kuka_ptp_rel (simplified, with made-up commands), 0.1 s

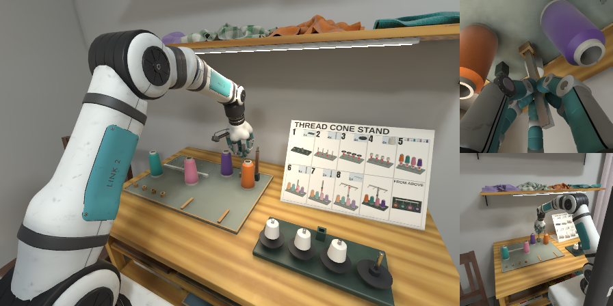R joints -2 30 82 -2 52 3, 732 24 125, 28 -1 -96, 96 0 28, 18, tips 0 -12 147, 13 -4 147, 12 14 147, -13 16 147, -11 -3 147. Torso joints 524. Base. Camera 11 -301 490, 80 43 -42, 46 -89 -3

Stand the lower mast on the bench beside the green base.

GRIP(3.0)
SET_thumb({thumb_x 0.0, thumb_y 1.7, thumb_z -0.3})
SET_index({index_x -1.3, index_y 0.6, index_z -0.3})
SET_little({little_x -1.8, little_y -0.8, little_z -0.1})
